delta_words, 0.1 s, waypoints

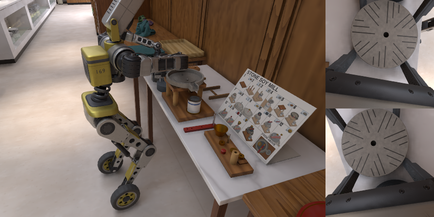R -3 674 1455, -7 91 40, 98 0 18, 110. L -23 674 1567, 7 91 -40, -98 0 -18, 110. Base. Camera 697, 0 54 84, 100 -1 0

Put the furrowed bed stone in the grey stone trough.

R left 3 up 20 away 12 tipaway 2 close 1 L right 3 up 19 near 14 tipnear 2 cw 1 B500500500
